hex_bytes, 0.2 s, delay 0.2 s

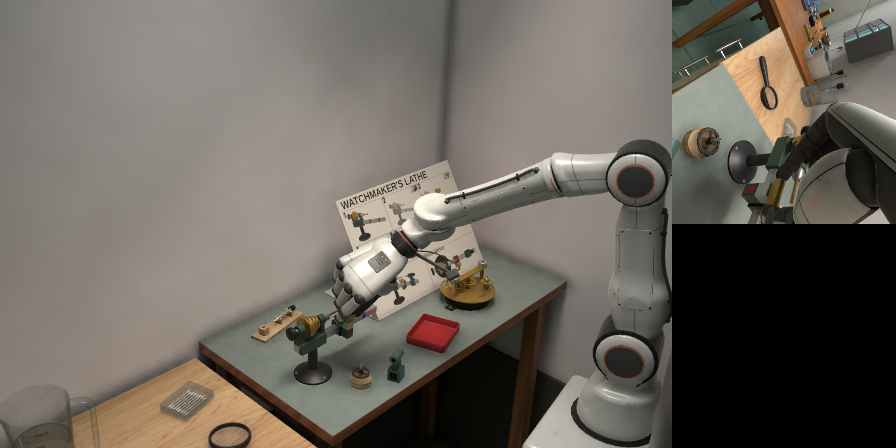R 29 847 1363, -38 86 34, -71 -3 -71, 20, tips 21 36 177, 22 90 179, 10 64 89, -14 60 80, -31 60 73. Camera 978, 0 42 91, 100 0 0

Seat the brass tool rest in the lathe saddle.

8D67B67307D07F877DC1B8007927FA7F889A7F48017F48368027EF83F7FF7E082C
